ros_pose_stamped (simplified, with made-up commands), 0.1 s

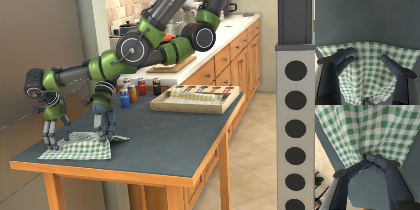R 475 276 40, 1 14 -99, -4 -99 -14, 0, tips 0 -5 143, 12 6 145, -12 7 145. L 649 283 17, 0 2 -100, -1 -100 -2, 60, tips 0 39 145, 12 -38 147, -12 -38 147. Base. Camera -188 1393 525, 37 -88 -29, -93 -36 -9
right_pose: {position: {x: 0.4749, y: 0.2757, z: 0.0396}, orientation: {x: -0.998, y: 0.019, z: -0.002, w: 0.068}}
right_gripper: {position: 0.0000}
right_thumb: {thumb_x: 0.0000, thumb_y: -0.0052, thumb_z: 0.1426}
right_index: {index_x: 0.0115, index_y: 0.0056, index_z: 0.1449}
right_middle: {middle_x: -0.0115, middle_y: 0.0073, middle_z: 0.1447}
left_pose: {position: {x: 0.6493, y: 0.2828, z: 0.0170}, orientation: {x: -1.000, y: 0.006, z: -0.001, w: 0.010}}
left_gripper: {position: 0.0602}
left_thumb: {thumb_x: 0.0000, thumb_y: 0.0392, thumb_z: 0.1453}
left_index: {index_x: 0.0115, index_y: -0.0379, index_z: 0.1467}
left_middle: {middle_x: -0.0115, middle_y: -0.0384, middle_z: 0.1469}
base: {forward: 0.0000, left: 0.0000, turn_left: 0.000}

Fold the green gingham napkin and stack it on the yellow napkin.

right_pose: {position: {x: 0.4751, y: 0.2756, z: 0.0395}, orientation: {x: -0.998, y: 0.019, z: -0.001, w: 0.068}}
right_thumb: {thumb_x: 0.0000, thumb_y: 0.0048, thumb_z: 0.1376}
right_index: {index_x: 0.0115, index_y: -0.0027, index_z: 0.1418}
right_middle: {middle_x: -0.0115, middle_y: -0.0006, middle_z: 0.1415}
left_pose: {position: {x: 0.6494, y: 0.2826, z: 0.0160}, orientation: {x: -1.000, y: 0.006, z: -0.001, w: 0.010}}
left_gripper: {position: 0.0518}
left_thumb: {thumb_x: 0.0000, thumb_y: 0.0311, thumb_z: 0.1452}
left_index: {index_x: 0.0115, index_y: -0.0299, index_z: 0.1467}
left_middle: {middle_x: -0.0115, middle_y: -0.0304, middle_z: 0.1469}
